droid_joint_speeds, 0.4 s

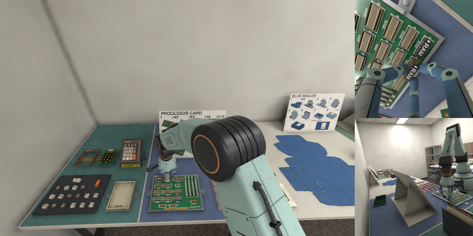R joints -26 36 90 -5 46 29, 473 244 42, -1 0 -100, 100 1 -1, 23, tips 0 -19 147, 17 10 146, -16 10 146. Torso joints 246. Base. Camera 63 207 690, 83 -3 -56, -4 -100 0

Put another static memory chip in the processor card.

[0.00, 0.01, 0.01, 0.00, -0.02, 0.00, 0.86, 0.000, 0.000, 0.000, 0.000, 0.000, 0.000, 0.000, 0.000, 0.000, 0.000, 0.000, 0.000, 0.000]
